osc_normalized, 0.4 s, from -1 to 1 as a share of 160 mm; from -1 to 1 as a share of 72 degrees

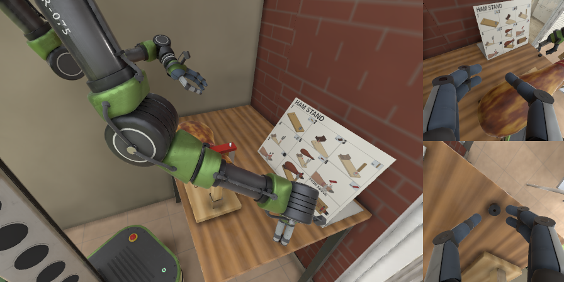R 370 -549 56, 0 -1 -100, -98 -19 0, 43, tips 0 -30 146, 12 29 147, -12 29 147. L 564 -58 316, 35 -74 -58, -91 -42 0, 41, tips 0 30 145, 12 -28 147, -12 -29 146. Base. Camera -18 -585 646, 62 50 -61, 63 -78 0

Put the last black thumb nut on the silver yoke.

[0.001, 0.003, -0.035, 0.000, 0.000, 0.000, 0.33, 0.000, 0.000, 0.000, 0.000, 0.000, 0.000, 0.000, 0.000, 0.000, 0.000, 0.000, 0.000, 0.000, 0.000, 0.000, 0.35, 0.000, 0.000, 0.000, 0.000, 0.000, 0.000, 0.000, 0.000, 0.000, 0.000, 0.000, 0.000]
